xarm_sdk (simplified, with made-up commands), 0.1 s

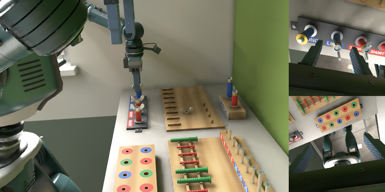R 349 -50 1229, 0 0 -100, 0 -100 0, 110. L 260 428 943, 0 0 -100, 16 -99 0, 60. Base. Camera 512 -681 1333, -19 92 -36, 98 18 -7
right.set_servo_cartesian([349.0, -49.9, 1229.0, -180.0, 0.0, 0.0])
right.set_gripper_position(850)
left.set_servo_cartesian([259.6, 428.4, 942.9, 179.9, 0.1, 9.4])
left.set_gripper_position(463)
base.move(0.0, 0.0, 0.0)

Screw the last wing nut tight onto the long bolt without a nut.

left.set_servo_cartesian([259.7, 428.5, 956.8, 179.9, 0.1, 9.9])
